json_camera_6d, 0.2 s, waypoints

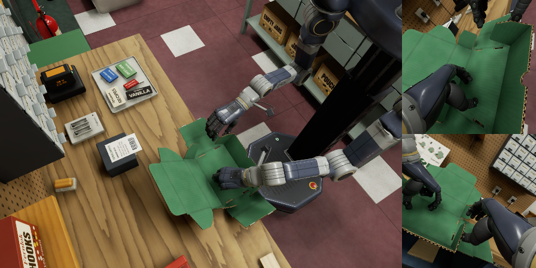R 68 7 1066, -35 74 57, -74 15 -65, 46, tips 14 16 124, 21 76 126, 4 77 125, -13 77 121, -27 79 110. L 100 176 1048, -5 48 88, 96 26 -8, 45, tips 15 -16 124, 24 -77 125, 7 -77 125, -10 -40 67, -22 -39 59. Base. Camera 1899, 5 -47 -88
{"right": {"position": [0.068, 0.007, 1.066], "rotation": [0.569, 0.653, -0.500, -0.743, 0.147, -0.653], "gripper": 0.046, "thumb": [0.014, 0.016, 0.124], "index": [0.021, 0.076, 0.126], "middle": [0.004, 0.077, 0.125], "ring": [-0.013, 0.077, 0.121], "little": [-0.027, 0.079, 0.110]}, "left": {"position": [0.100, 0.176, 1.048], "rotation": [0.265, -0.841, 0.471, 0.963, 0.257, -0.083], "gripper": 0.045, "thumb": [0.015, -0.016, 0.124], "index": [0.024, -0.077, 0.125], "middle": [0.007, -0.077, 0.125], "ring": [-0.010, -0.040, 0.067], "little": [-0.022, -0.039, 0.059]}, "base": [0.000, 0.000, 0.000]}

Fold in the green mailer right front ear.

{"right": {"position": [0.082, 0.023, 1.060], "rotation": [0.569, 0.655, -0.498, -0.742, 0.148, -0.654], "gripper": 0.043, "thumb": [0.017, 0.019, 0.124], "index": [0.021, 0.077, 0.125], "middle": [0.004, 0.077, 0.126], "ring": [-0.013, 0.077, 0.122], "little": [-0.027, 0.079, 0.110]}, "left": {"position": [0.100, 0.181, 1.057], "rotation": [0.267, -0.842, 0.468, 0.962, 0.258, -0.084], "gripper": 0.044, "thumb": [0.016, -0.018, 0.125], "index": [0.024, -0.078, 0.125], "middle": [0.007, -0.078, 0.125], "ring": [-0.010, -0.040, 0.067], "little": [-0.021, -0.039, 0.058]}, "base": [0.000, 0.000, 0.000]}
